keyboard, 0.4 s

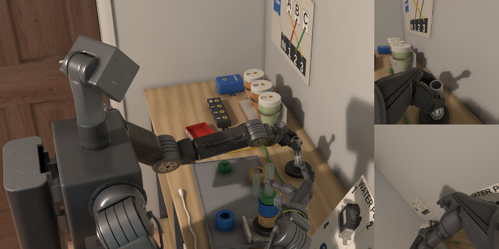R 196 850 1133, -39 -1 92, 91 -15 39, 81, tips 13 -10 103, 18 89 104, 3 90 105, -11 90 102, -24 88 86. L 313 1087 1598, 74 67 -10, -14 1 -99, 18, tips 13 -25 104, 20 -53 105, 5 -58 105, -9 -36 47, -18 -35 43. Camera 2014, -3 52 85, 100 5 0

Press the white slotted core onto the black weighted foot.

L> d1 r1 w1 x14 thumb -2 4 2 index 0 -2 1 middle 0 -2 1
